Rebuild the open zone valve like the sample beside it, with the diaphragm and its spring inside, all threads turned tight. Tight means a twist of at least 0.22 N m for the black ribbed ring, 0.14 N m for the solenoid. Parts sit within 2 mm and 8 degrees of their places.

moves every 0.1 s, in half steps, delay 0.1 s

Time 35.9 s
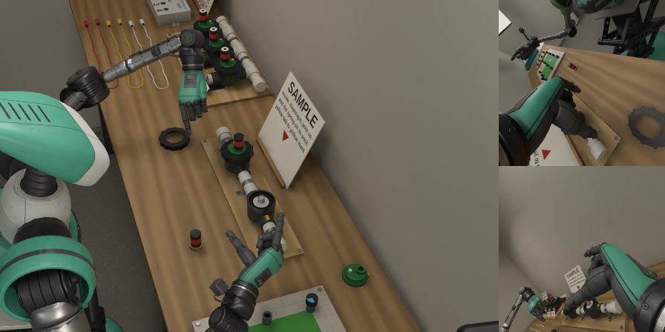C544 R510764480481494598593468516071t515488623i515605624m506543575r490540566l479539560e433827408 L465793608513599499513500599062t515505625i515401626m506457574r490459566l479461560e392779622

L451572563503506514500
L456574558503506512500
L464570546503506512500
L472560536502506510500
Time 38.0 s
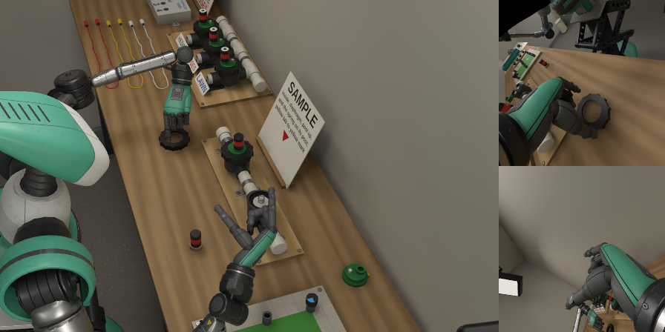C544 R503741480464446577592492537071t515488623i515605624m506543575r490540566l479539560e439822406 L453816623500600500519500598062t515505625i515401626m506457574r490459566l479461560e384782623

R496428491547454557500e522478490
R504434491546448563500e522476489
R512440491544442572500e522472489
R523450494543438578500e521470487
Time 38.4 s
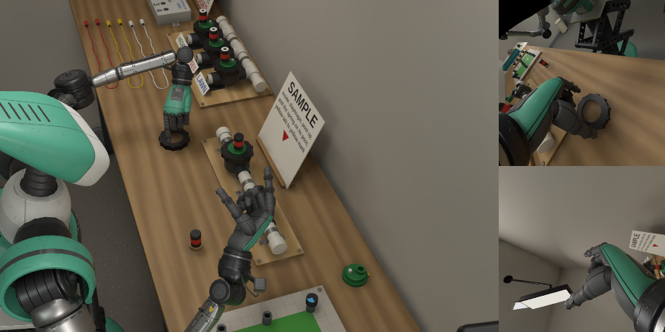C544 R505725477476411540571513570071t515488623i515605624m506543575r490540566l479539560e444817403 L453816623500600500519500598062t515505625i515401626m506457574r490459566l479461560e384782623

R533464500543436584500e521468487
R541480509540434589500e519466485
R543496518539434593500e517464484
R546514528536434600500
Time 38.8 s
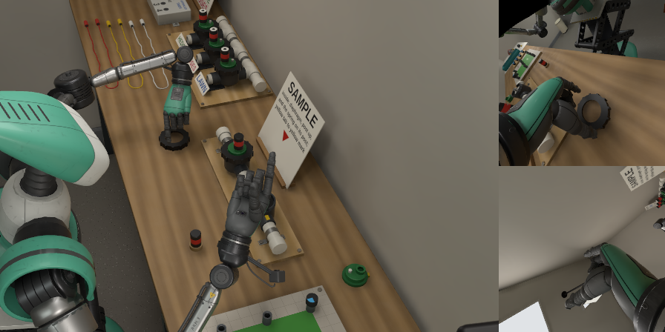C544 R515719478527404510519516597071t515488623i515605624m506543575r490540566l479538560e448810400 L453816623500600500519500598062t515505625i515401626m506457574r490459566l479461560e384782623

R544534539534436605500
R536550547532438607500
R525564552531442610500
R516564541527450611500
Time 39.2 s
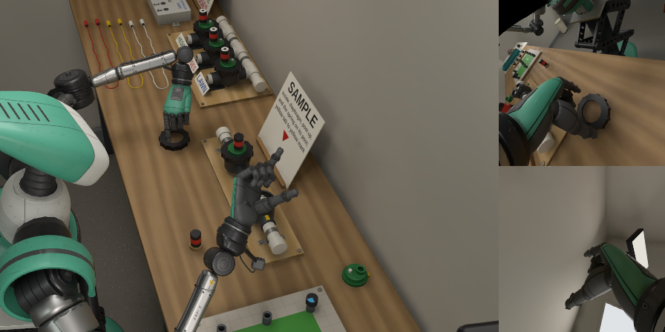C544 R525731487583448517471486595071t515488623i515605624m506543575r490540566l479538560e451802397 L453816623500600500519500598062t515505625i515401626m506457574r490459566l479461560e384782623

R513542513526464607500
R509514479522480600500e505446476
R500508467511494588500e506450480
R494528475491500574500e508458490
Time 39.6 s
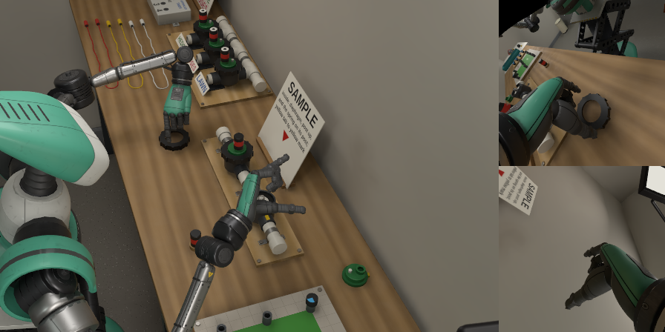C544 R528740486595511530479451585071t515488623i515605624m506543575r490540566l479538560e452792392 L453816623500600500519500598062t515505625i515401626m506457574r490459566l479461560e384782623

R489554488475500559500e510468498
R482566492467498549500e511474502
R475568490466498545500
R468560487466496539500
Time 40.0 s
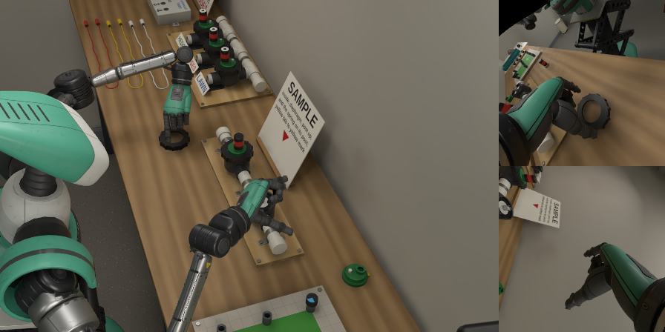C544 R524754484582552523496465594071t515488623i515605624m506543575r490540566l479538560e454786392 L453816623500600500519500598062t515505625i515401626m506457574r490459566l479461560e384782623

R463552484467494535500
R462544480469492532500
R462534478472492527500
R464526480475494525500
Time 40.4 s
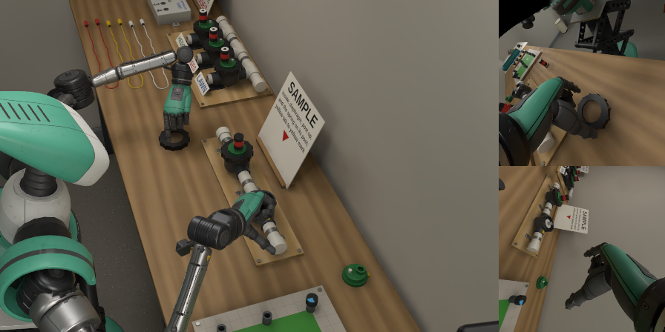C544 R515765480567574513496486599071t515488623i515605624m506543575r490540566l479538560e455782393 L453816623500600500519500598062t515505625i515401626m506457574r490459566l479461560e384782623

R469520483480494519500
R476516485483494516500
R481512488486496512500
R488506493491498506500
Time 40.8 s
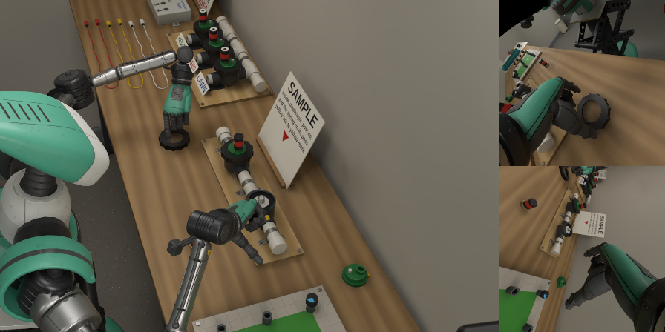C544 R509769476557582505493499600071t515488623i515605624m506543575r490540566l479538560e456780393 L453816623500600500519500598062t515505625i515401626m506457574r490459566l479461560e384782623

R493502496497498503500
hold
hold
hold
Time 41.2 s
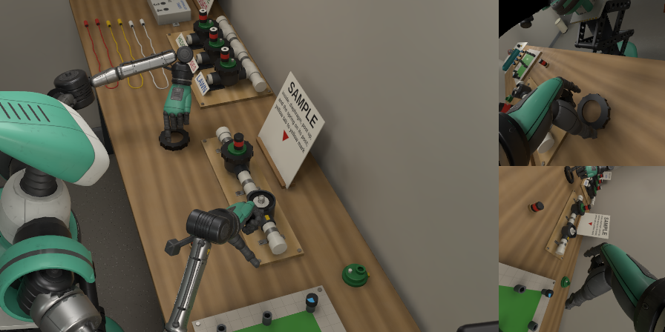C544 R508769476556583504492500600071t515488623i515605624m506543575r490540566l479538560e456780393 L453816623500600500519500598062t515505625i515401626m506457574r490459566l479461560e384782623

R509500504t500505501i500492501
R520502507
R536506512t500504501
R549510517t500504501i500497501
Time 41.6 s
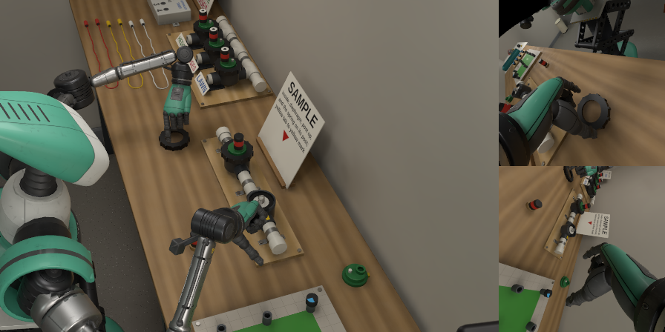C544 R514770477556583504492500600062t515493624i515597625m506543575r490540566l479538560e459781396 L453816623500600500519500598062t515505625i515401626m506457574r490459566l479461560e384782623

R567516523t500504500i500500501
R581524528
R590532532i500501500
R594540533e531506550
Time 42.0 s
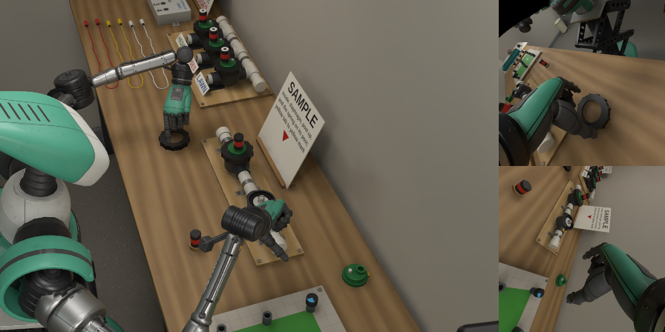C544 R529775483555583504492500600059t515497624i515597626m506543575r490540566l479538560e466783406 L453816623500600500519500598062t515505625i515401626m506457574r490459566l479461560e384782623

R594546533e529502551
R592552531
R588558532
R586566531
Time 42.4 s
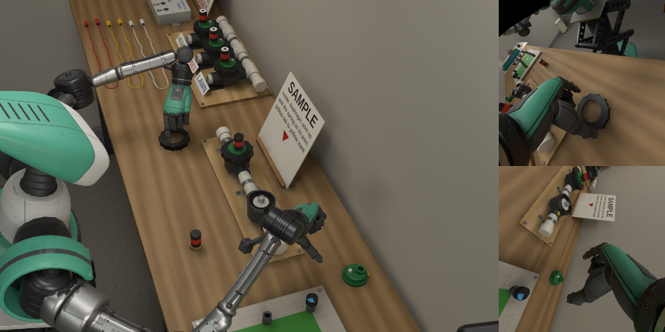C544 R551788490555583504493500600059t515497624i515598626m506543575r490540566l479538560e472784417 L453816623500600500519500598062t515505625i515401626m506457574r490459566l479461560e384782623

R583570527
R578574526
R570574524
R560570520
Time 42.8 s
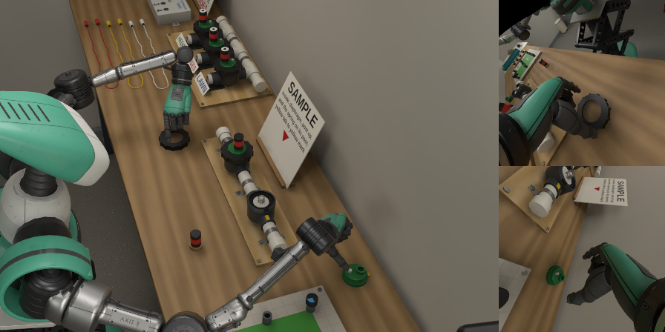C544 R565802495555583504493500600059t515497624i515598626m506543575r490540566l479538560e475786430 L453816623500600500519500598062t515505625i515401626m506457574r490459566l479461560e384782623

R549560517
R538550511
R525536508
R515522505
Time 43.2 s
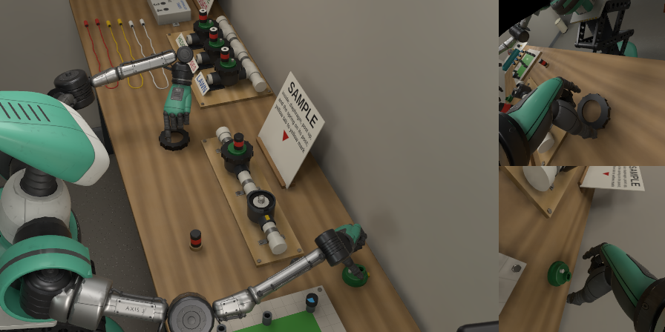C544 R573814498555583504493500600059t515497624i515598626m506543575r490540566l479538560e477785440 L453816623500600500519500598062t515505625i515401626m506457574r490459566l479461560e384782623

hold
hold
hold
hold
R500504498t500506500i500496499
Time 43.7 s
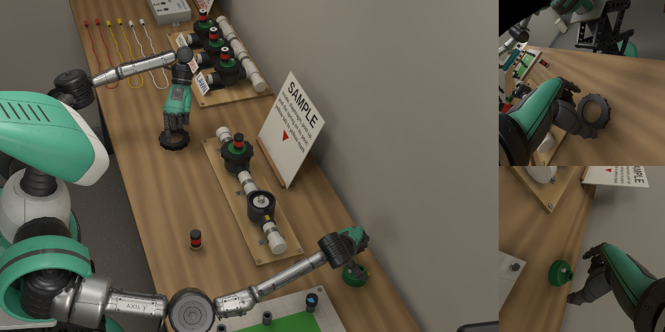C544 R574815498556583504493500600059t515497624i515598626m506543575r490540566l479538560e477785441 L453816623500600500519500598062t515505625i515401626m506457574r490459566l479461560e384782623

R500508498
R500516498t500506500i500496500
R497522497t500506500i500494500
R497530495t500506500i500493500
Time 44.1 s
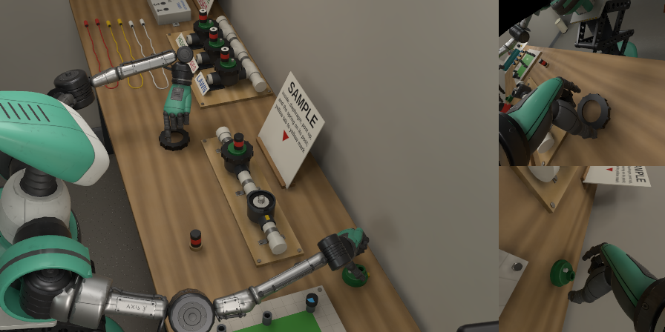C544 R574818498556583504493500600048t515504624i515591625m506543575r490540566l479538560e476787440 L453816623500600500519500598062t515505625i515401626m506457574r490459566l479461560e384782623

R499532496t500506500
R500528498t500505500i500494500
R498522500t500505500i500494500
R498512500t500504500i500494500
